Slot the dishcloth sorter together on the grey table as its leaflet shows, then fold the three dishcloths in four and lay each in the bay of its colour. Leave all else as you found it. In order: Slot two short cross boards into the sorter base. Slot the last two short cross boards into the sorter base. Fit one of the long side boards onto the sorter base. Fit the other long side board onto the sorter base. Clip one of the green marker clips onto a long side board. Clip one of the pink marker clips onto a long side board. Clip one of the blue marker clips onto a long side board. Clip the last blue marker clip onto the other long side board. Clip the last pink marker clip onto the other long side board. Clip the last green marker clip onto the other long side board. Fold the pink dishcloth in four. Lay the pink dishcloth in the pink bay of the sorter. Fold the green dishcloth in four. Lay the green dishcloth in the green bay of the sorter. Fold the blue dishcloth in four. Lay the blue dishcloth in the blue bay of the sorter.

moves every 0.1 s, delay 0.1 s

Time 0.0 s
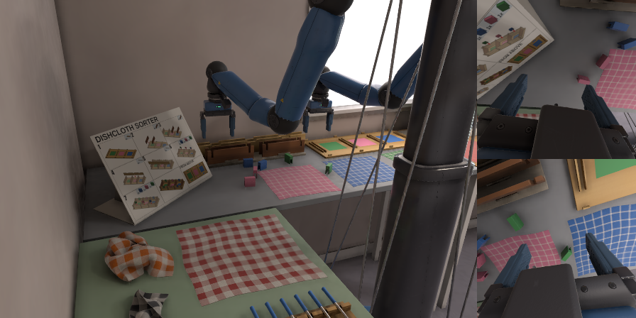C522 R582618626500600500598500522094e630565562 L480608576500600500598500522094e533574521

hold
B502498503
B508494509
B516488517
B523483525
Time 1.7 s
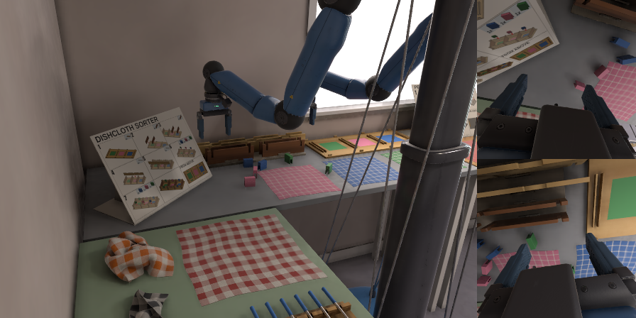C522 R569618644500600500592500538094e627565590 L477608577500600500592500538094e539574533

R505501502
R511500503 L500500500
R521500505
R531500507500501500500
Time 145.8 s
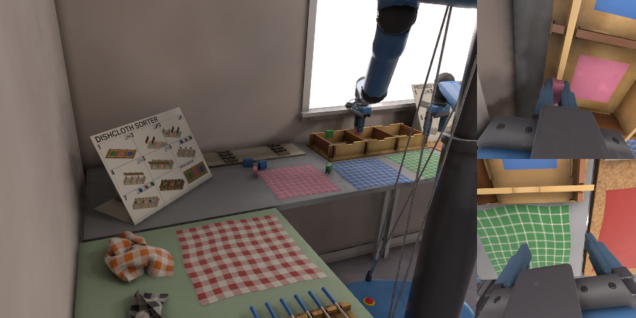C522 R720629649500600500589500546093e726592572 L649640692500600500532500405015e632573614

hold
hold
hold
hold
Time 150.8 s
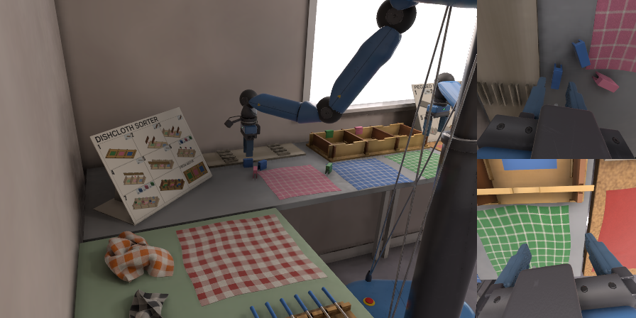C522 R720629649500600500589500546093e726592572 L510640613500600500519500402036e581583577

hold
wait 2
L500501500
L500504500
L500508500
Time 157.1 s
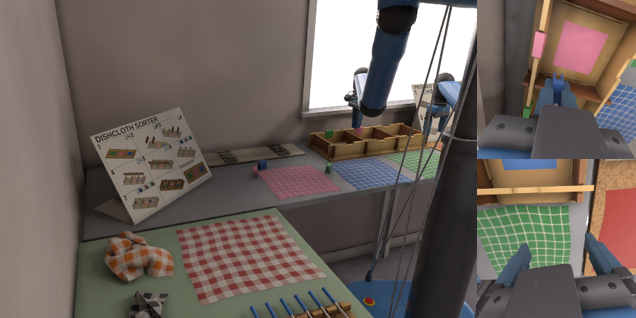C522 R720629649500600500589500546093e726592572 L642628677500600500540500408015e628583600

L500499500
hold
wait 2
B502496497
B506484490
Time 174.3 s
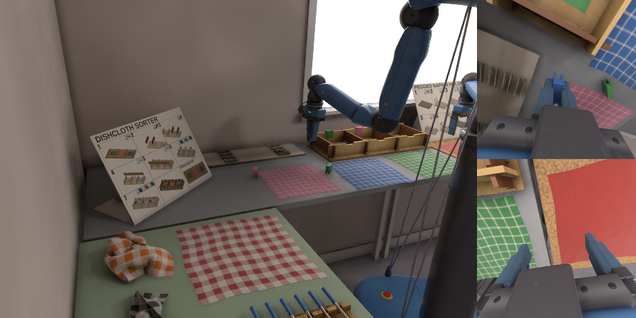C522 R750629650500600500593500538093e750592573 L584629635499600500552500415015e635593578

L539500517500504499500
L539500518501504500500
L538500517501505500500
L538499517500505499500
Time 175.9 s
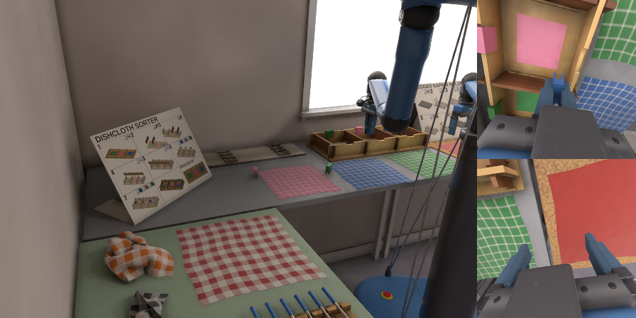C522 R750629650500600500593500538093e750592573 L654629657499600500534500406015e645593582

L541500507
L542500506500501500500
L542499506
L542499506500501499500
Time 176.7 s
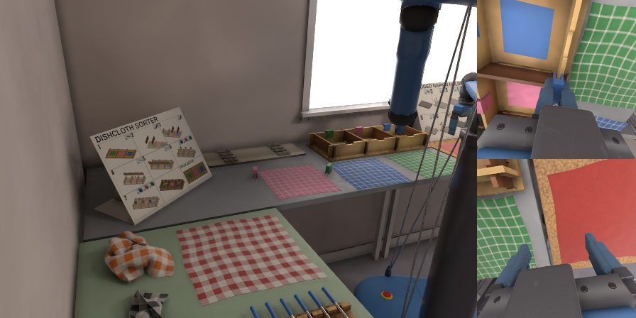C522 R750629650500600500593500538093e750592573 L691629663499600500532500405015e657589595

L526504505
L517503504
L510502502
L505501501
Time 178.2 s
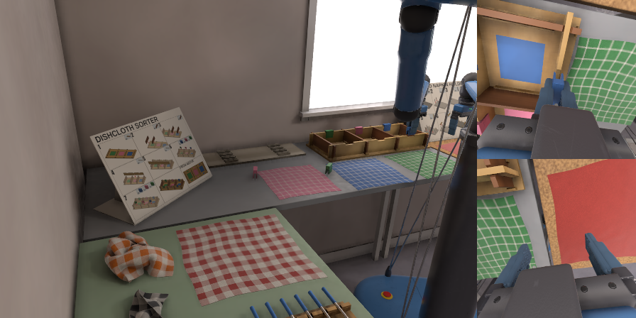C522 R750629650500600500593500538093e750592573 L702633665500600501531500405015e661587597

L500505500
L500505500
L500506500
L500505500
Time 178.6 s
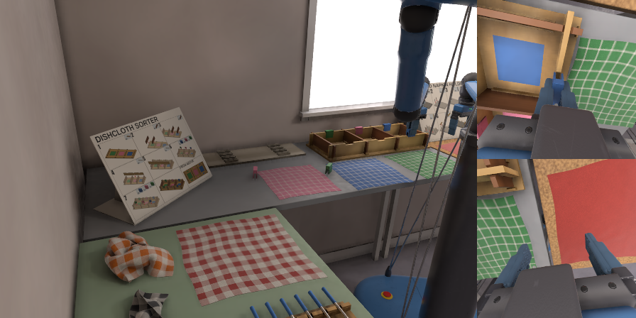C522 R750629650500600500593500538093e750592573 L702636665500600500531500405015e660587597

L500505500
L500505500
L500505500
L500505500
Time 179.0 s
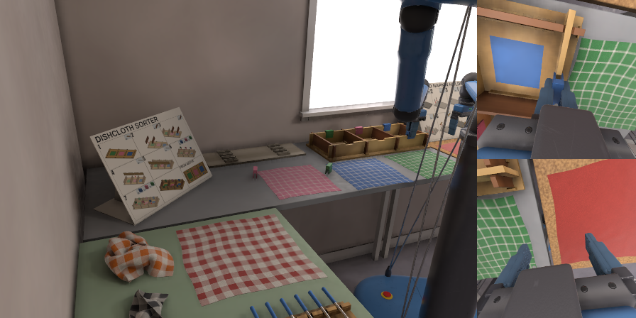C522 R750629650500600500593500538093e750592573 L702638665500600500531500405015e660588597

L500505500
L500505499
L500505499
L500505500
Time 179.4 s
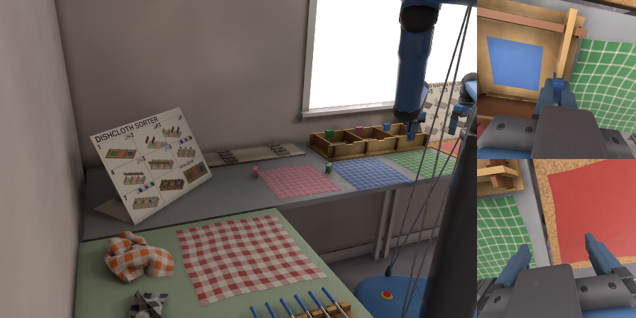C522 R750629650500600500593500538093e750592573 L702640665500600501531500405015e660588597

L500504500
L500504500
L500505500
hold
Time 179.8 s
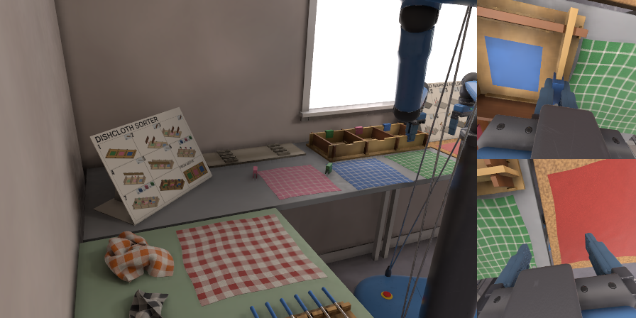C522 R750629650500600500593500538093e750592573 L702640665500600501531501405015e660588597

L500500501
L500500500
hold
hold
hold
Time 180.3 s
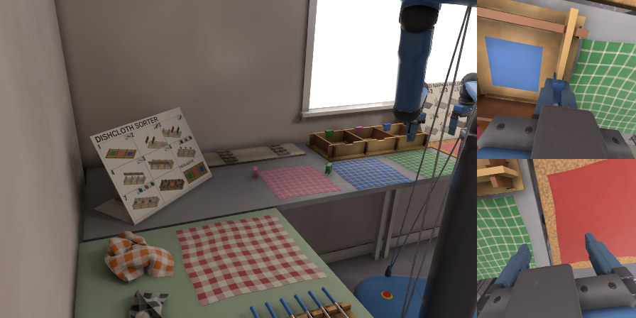C522 R750629650500600500593500538093e750592573 L702640665500600500531500405015e660588597

hold
L500501500500500500515
hold
hold
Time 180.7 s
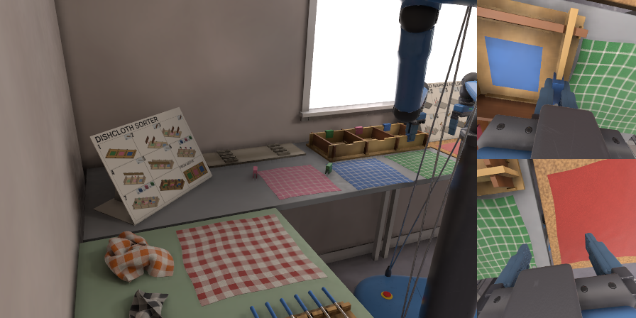C522 R750629650500600500593500538093e750592573 L702640665500600501531501405015e660588597

hold
hold
hold
hold
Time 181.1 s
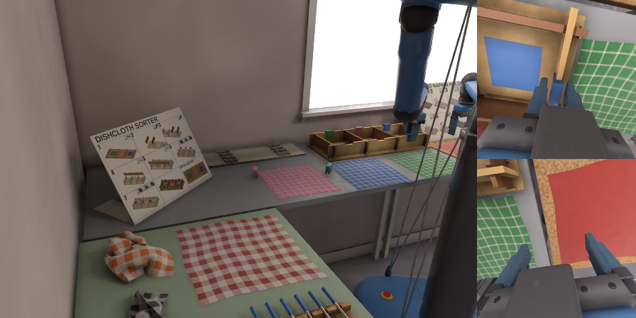C522 R750629650500600500593500538093e750592573 L702641665500600501531500405030e660588597

hold
L500494499
L499488499
L498481499
L494476499
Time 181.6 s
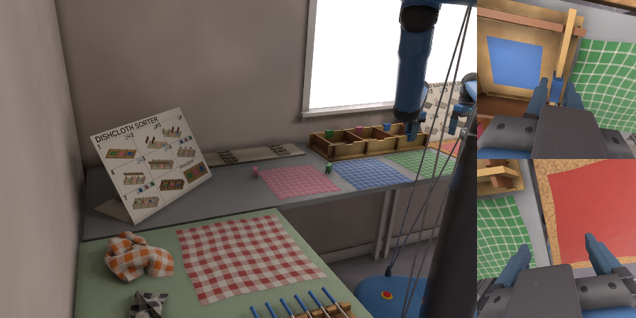C522 R750629650500600500593500538093e750592573 L702637665500600501531500405030e660588597

L481479497500498500500
L467488495500497500500
L459495494500496501500
L455498493500496501500
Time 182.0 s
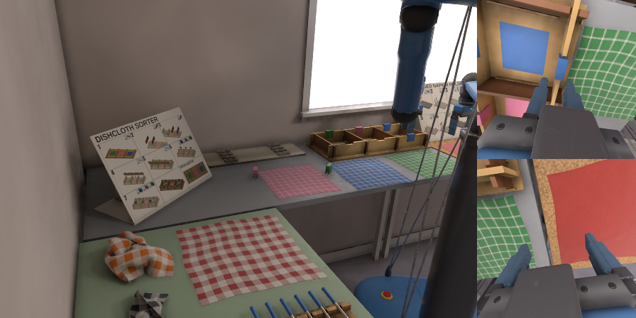C522 R750629650500600500593500538093e750592573 L692630663501600501534501406030e655590593

L454500493499496500500
L454500493499495500500
L455500494500495501500
L455500494500496501500
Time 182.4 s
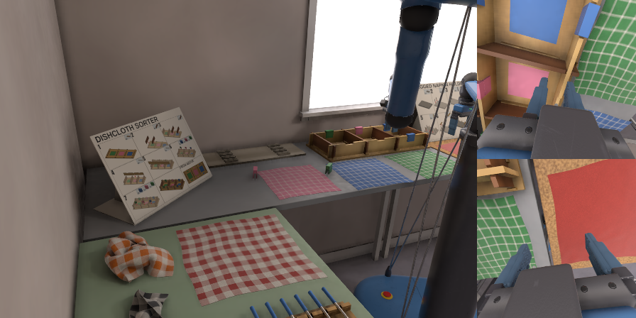C522 R750629650500600500593500538093e750592573 L671629661501600500541500409030e648592586

L454499493500496501500
L454499493500496501500
L455500492500495500500
L455500490500494500500
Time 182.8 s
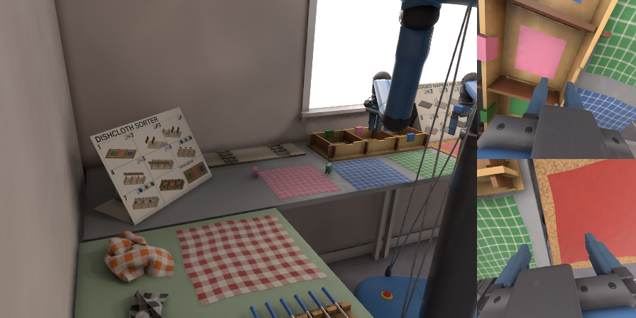C522 R750629650500600500593500538093e750592573 L651629658500600501546500411030e644593581

L456500486500492501500
L458500483500490501500
L458501481499489501500
L458500481499489501500
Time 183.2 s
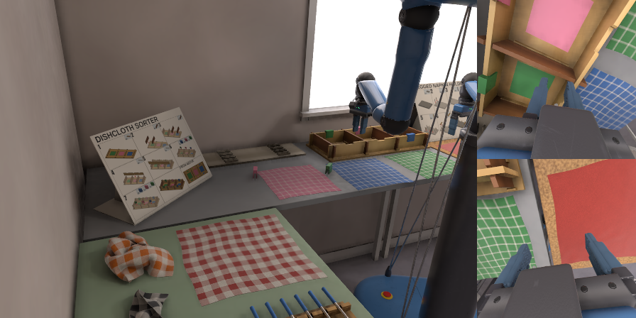C522 R750629650500600500593500538093e750592573 L632629652500600501558500418030e642594575

L458500481500489501500
L458500481500489501500
L458501481500489501500
L458501481500489500500
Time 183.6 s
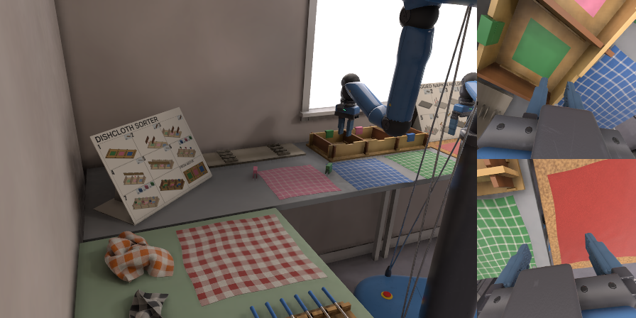C522 R750629650500600500593500538093e750592573 L614629644500600500570500429030e641594572

L457500481500489500500
L457500482499489501500
L458501482499488501500
L458500481500488501500
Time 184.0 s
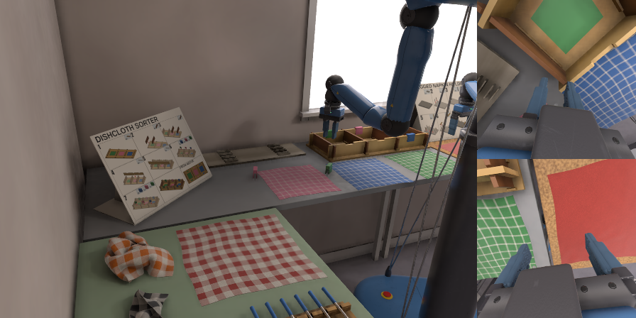C522 R750629650500600500593500538093e750592573 L595630635500600500581500442030e639594573

L457500481500489501500
L457500481500489501500
L457500482499489501500
L457500482499489500500
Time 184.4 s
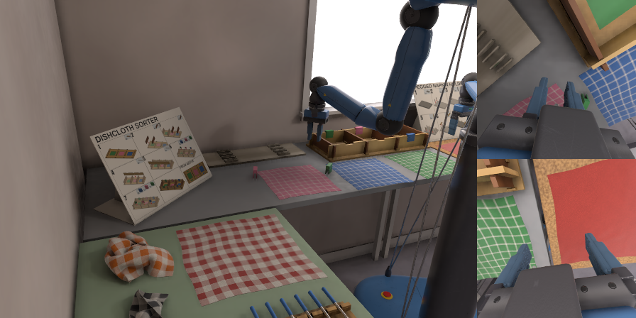C522 R750629650500600500593500538093e750592573 L577630627500600501590500457030e633593577

L457500481500489500500
L458501480500490501500
L460501478500491501500
L461501475500493501503
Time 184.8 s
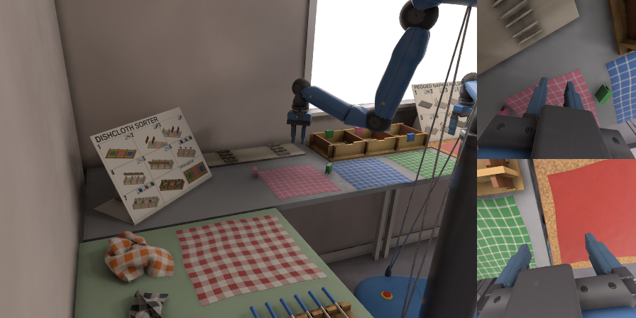C522 R750629650500600500593500538093e750592573 L558630619500600500596500471030e623591579

L462502473499494501500
L463503473499495501504
L464503473500495500500
L464503472500494500500
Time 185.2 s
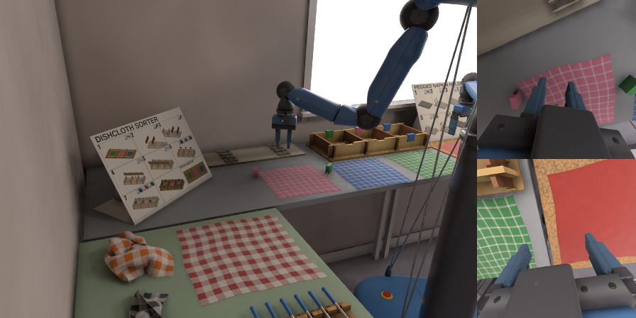C522 R750629650500600500593500538093e750592573 L541632607500600500598500480034e613588579

L463503472500494501500
L463503472500495501504
L464503473499495501500
L467505475499495501500
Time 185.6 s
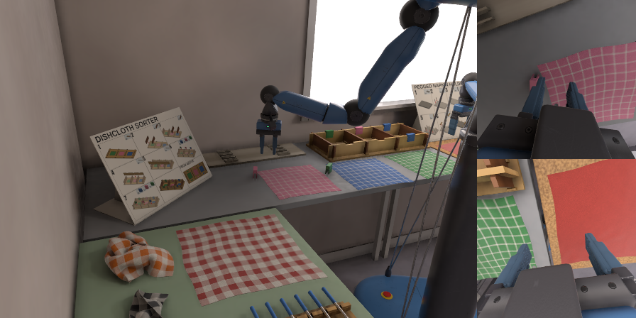C522 R750629650500600500593500538093e750592573 L525633595500600500599500488038e601583577

L477510482500497500500
L487514490500498500500
L495513496
L498508499
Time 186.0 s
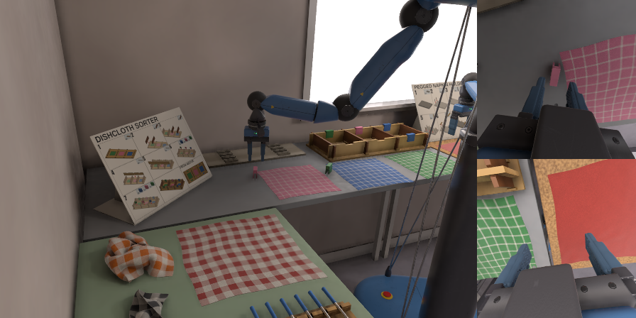C522 R750629650500600500593500538093e750592573 L516638588500600500600500493038e595580576

L500504500
hold
hold
hold
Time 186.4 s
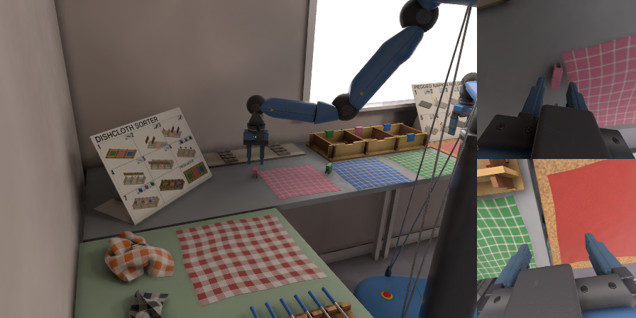C522 R750629650500600500593500538093e750592573 L516640588500600500600500493038e595580576

L500501500
L500504500
L500508500
L500511500500501500500
L500515500
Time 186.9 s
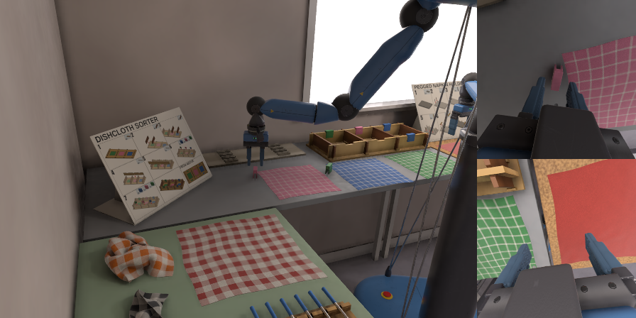C522 R750629650500600500593500538093e750592573 L516642588500600500600500493038e595580576

L500516500
L500514500
L500511500500501500500
L500507500
